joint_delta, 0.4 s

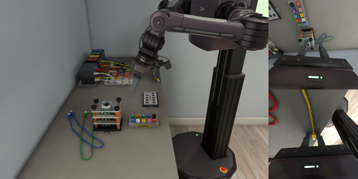R joints 62 82 -107 121 -41 -3 23, 274 -241 15, -4 41 -91, -100 -9 0, 25. L joints 92 65 -86 100 -74 -1 97, 555 293 249, 34 -17 -93, 47 88 1, 40. Torso joints 777. Base. Camera 712 1038 640, -18 -86 -47, -97 22 -3

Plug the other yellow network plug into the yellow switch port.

R498497498498505495499475 L500499500498500500500500 B500500500
